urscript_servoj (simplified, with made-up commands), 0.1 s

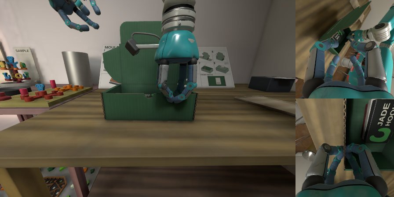R joints 106 39 -86 107 -74 79 -47, 386 -58 59, -1 -1 -100, 69 -72 0, 1, tips 0 -7 119, 7 0 119, 0 7 120, -9 0 120. L joints 108 67 -88 79 -20 72 -53, 505 161 258, -8 -79 -61, 20 -61 76, 40, tips 0 26 123, 27 0 123, 0 -27 123, -27 0 123. Torso joints 388. Base. Head 0 17. Camera 171 0 125, 96 0 -30, 0 -100 0
right: servoj([1.8529, 0.6881, -1.4936, 1.8681, -1.2883, 1.3763, -0.8257])
right: rq_move(252)
right: set_thumb([0.000, -0.007, 0.119])
right: set_index([0.007, 0.000, 0.119])
right: set_middle([0.000, 0.007, 0.120])
right: set_ring([-0.009, 0.000, 0.120])
left: servoj([1.8790, 1.1721, -1.5430, 1.3777, -0.3558, 1.2596, -0.9177])
left: rq_move(175)
left: set_thumb([0.000, 0.026, 0.123])
left: set_index([0.027, 0.000, 0.123])
left: set_middle([0.000, -0.027, 0.123])
left: set_ring([-0.027, 0.000, 0.123])
set_torso([0.388])
set_base([0.000, 0.000, 0.0000])
set_head([-0.0014, 0.2998])

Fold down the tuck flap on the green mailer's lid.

right: servoj([1.8489, 0.6915, -1.4925, 1.8678, -1.2901, 1.3777, -0.8471])
right: rq_move(255)
right: set_thumb([0.000, 0.014, 0.100])
right: set_index([-0.025, 0.000, 0.087])
right: set_middle([0.000, -0.026, 0.086])
right: set_ring([0.026, 0.000, 0.086])
left: servoj([1.8921, 1.1381, -1.5657, 1.3472, -0.3205, 1.2459, -0.7723])
left: set_middle([0.000, -0.027, 0.124])
set_base([0.000, 0.000, 0.0002])
